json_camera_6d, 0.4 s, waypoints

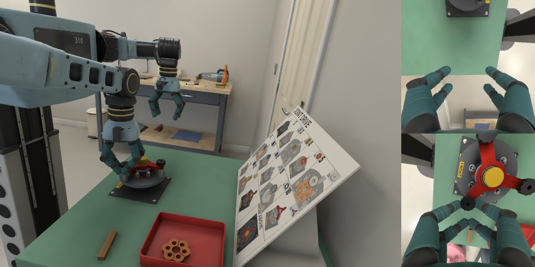R -202 88 602, -8 94 34, 99 6 9, 20, tips 18 -18 130, 19 18 131, -19 6 127, -19 -6 127. L -122 -71 828, -9 93 34, -98 -15 16, 60, tips 18 38 131, 19 -38 131, -19 -38 131, -19 38 131. Base. Camera 403, 9 -94 -34
{"right": {"position": [-0.202, 0.088, 0.602], "rotation": [-0.064, -0.345, 0.936, 0.994, 0.057, 0.088], "gripper": 0.020, "thumb": [0.018, -0.018, 0.130], "index": [0.019, 0.018, 0.131], "middle": [-0.019, 0.006, 0.127], "ring": [-0.019, -0.006, 0.127]}, "left": {"position": [-0.122, -0.071, 0.828], "rotation": [-0.201, 0.321, -0.925, -0.976, -0.151, 0.159], "gripper": 0.060, "thumb": [0.018, 0.038, 0.131], "index": [0.019, -0.038, 0.131], "middle": [-0.019, -0.038, 0.131], "ring": [-0.019, 0.038, 0.131]}, "base": [0.000, 0.000, 0.000]}

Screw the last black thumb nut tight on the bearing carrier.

{"right": {"position": [-0.220, 0.082, 0.610], "rotation": [0.883, -0.079, 0.463, 0.461, 0.338, -0.820], "gripper": 0.005, "thumb": [0.019, -0.007, 0.127], "index": [0.019, 0.000, 0.124], "middle": [-0.019, 0.002, 0.124], "ring": [-0.019, -0.002, 0.124]}, "left": {"position": [-0.122, -0.071, 0.829], "rotation": [-0.201, 0.322, -0.925, -0.976, -0.151, 0.159], "gripper": 0.059, "thumb": [0.018, 0.038, 0.131], "index": [0.019, -0.038, 0.131], "middle": [-0.019, -0.038, 0.131], "ring": [-0.019, 0.037, 0.131]}, "base": [0.000, 0.000, 0.000]}
